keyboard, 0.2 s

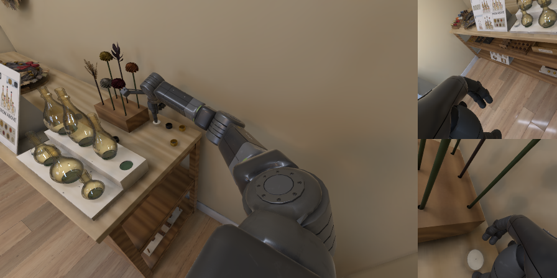R -215 481 674, 0 100 0, -26 0 96, 54, tips 15 12 125, 24 81 126, 7 81 125, -10 40 66, -22 39 60. L -519 257 -180, 0 100 1, 57 0 -82, 44, tips 15 -17 124, 24 -77 125, 6 -76 125, -10 -40 66, -21 -39 59. Base. Head -57 40. Camera 1335, 5 67 74, 100 -7 0

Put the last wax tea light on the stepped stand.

R> d1 f5 L> x1
